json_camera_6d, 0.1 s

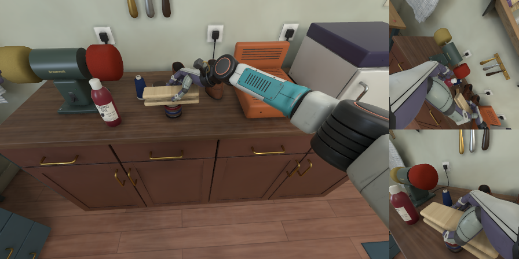R -81 -137 595, -71 59 38, -32 -75 58, 55, tips 14 13 123, 21 85 123, 3 79 123, -13 80 119, -28 78 107. L -357 -111 269, 75 -39 53, 63 17 -76, 93, tips 15 10 122, 21 -103 119, 4 -105 123, -13 -106 119, -28 -101 98. Camera 448, 0 -69 -73
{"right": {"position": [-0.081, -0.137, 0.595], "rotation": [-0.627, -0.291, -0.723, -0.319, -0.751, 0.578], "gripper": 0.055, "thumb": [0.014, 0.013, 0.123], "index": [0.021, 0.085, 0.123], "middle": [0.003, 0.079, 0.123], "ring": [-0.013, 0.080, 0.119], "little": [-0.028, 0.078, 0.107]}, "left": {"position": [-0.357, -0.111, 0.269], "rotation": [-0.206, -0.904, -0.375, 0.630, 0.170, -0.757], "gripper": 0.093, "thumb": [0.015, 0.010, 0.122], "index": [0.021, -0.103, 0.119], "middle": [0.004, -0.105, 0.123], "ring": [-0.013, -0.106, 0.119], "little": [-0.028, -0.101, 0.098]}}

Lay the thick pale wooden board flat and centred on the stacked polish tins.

{"right": {"position": [-0.080, -0.135, 0.595], "rotation": [-0.623, -0.296, -0.724, -0.318, -0.750, 0.580], "gripper": 0.040, "thumb": [0.018, 0.042, 0.115], "index": [0.021, 0.063, 0.121], "middle": [0.004, 0.073, 0.121], "ring": [-0.012, 0.076, 0.119], "little": [-0.028, 0.078, 0.107]}, "left": {"position": [-0.357, -0.111, 0.269], "rotation": [-0.206, -0.903, -0.376, 0.631, 0.171, -0.757], "gripper": 0.093, "thumb": [0.015, 0.010, 0.122], "index": [0.021, -0.103, 0.119], "middle": [0.004, -0.105, 0.123], "ring": [-0.013, -0.106, 0.119], "little": [-0.028, -0.101, 0.098]}}
